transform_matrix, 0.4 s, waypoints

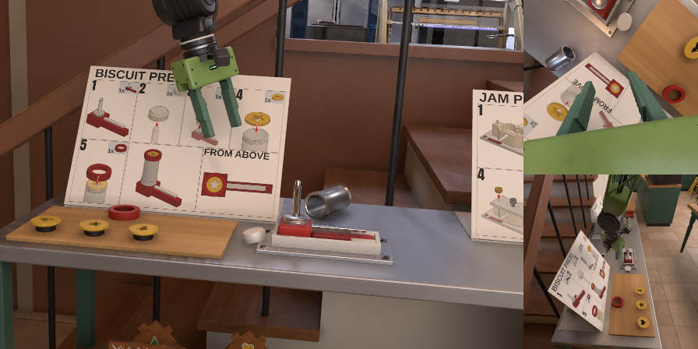R 907 100 179, 29 -13 -95, -90 -38 -22, 56. Base. Camera 501 -1031 373, 39 90 -22, 92 -38 5
matrix: 0.332 -0.898 0.287 0.907 -0.916 -0.380 -0.128 0.100 0.224 -0.221 -0.949 0.179; gripper: 0.056
base: 0.000 0.000 0.000

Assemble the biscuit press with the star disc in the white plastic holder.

matrix: -0.132 -0.938 0.321 0.912 -0.991 0.134 -0.018 0.080 -0.026 -0.320 -0.947 0.154
